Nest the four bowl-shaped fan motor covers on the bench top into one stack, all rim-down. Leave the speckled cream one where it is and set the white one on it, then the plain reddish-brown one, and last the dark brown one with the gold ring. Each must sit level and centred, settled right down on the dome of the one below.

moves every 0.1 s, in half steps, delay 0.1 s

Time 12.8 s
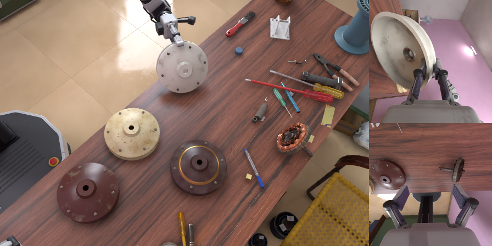C563 R410698259500600500433500426096e348614299 L506719434534485407495401514017e439667470

hold
hold
L501482487500502498500
L505470472498506499500
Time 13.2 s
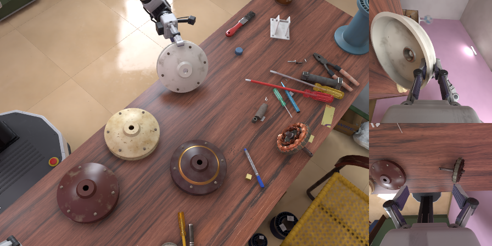C563 R410698259500600500433500426096e348614299 L506719435534485407495401514017e439667470

L504452445498510499500
L497440422496514499500
L480434408496514499500
L463438406496516499500
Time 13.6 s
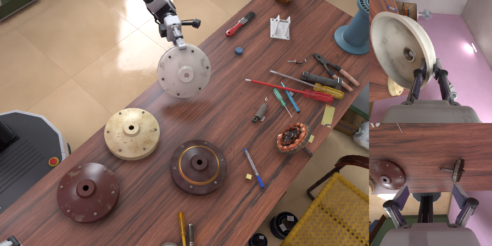C563 R410698259500600500433500426096e348614299 L508712423527484405496401515017e439663470

L449446408496514499500
L441452408498514499500
L433458410498514499500
L429458409498514499500
